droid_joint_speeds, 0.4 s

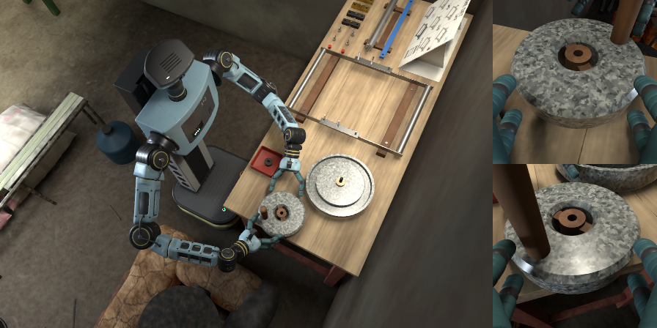R joints 29 65 -38 91 -54 58 -167, 507 -233 861, 25 83 -50, 96 -29 0, 104, tips 19 -60 131, 19 60 131, -19 60 131, -19 -59 131. L joints 29 19 -38 97 -112 58 -129, 509 -56 862, 24 -83 -50, -96 -27 0, 103, tips 19 60 131, 19 -60 131, -19 -60 131, -19 60 131. Torso joints 632. Base. Camera 741 -517 2278, -28 32 -91, 88 47 -11

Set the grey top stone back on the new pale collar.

[-0.01, -0.09, -0.05, 0.01, -0.08, -0.08, 0.02, 0.07, 0.000, 0.000, 0.000, 0.000, 0.000, 0.000, 0.000, 0.000, 0.000, 0.000, 0.000, 0.000, 0.00, -0.08, -0.07, -0.11, -0.05, -0.08, -0.03, 0.07, 0.000, 0.000, 0.000, 0.000, 0.000, 0.000, 0.000, 0.000, 0.000, 0.000, 0.000, 0.000, 0.000, 0.000, 0.000, 0.000]
